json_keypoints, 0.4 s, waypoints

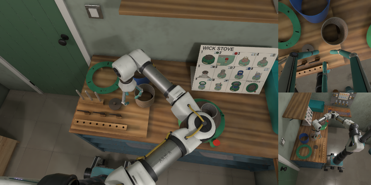R 496 -192 1023, 0 0 -100, -73 -68 0, 46, tips 0 -29 199, 25 15 200, -26 15 199. Base. Camera 109 -331 1893, 44 10 -89, 14 -99 -4
{"arm": {"points": [496.6, -191.0, 1142.6, 520.4, -169.2, 1022.5, 472.4, -213.9, 1022.8], "thumb": [0.0, -29.3, 199.5], "index": [24.9, 14.5, 199.5], "middle": [-25.5, 14.8, 199.3]}, "base": [0.0, 0.0, 0.000]}

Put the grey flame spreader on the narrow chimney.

{"arm": {"points": [502.7, -76.4, 1040.0, 526.7, -54.1, 920.0, 478.7, -98.7, 920.0], "thumb": [0.0, -29.3, 199.1], "index": [25.1, 14.8, 199.6], "middle": [-24.7, 14.5, 199.2]}, "base": [0.0, -0.1, 0.000]}
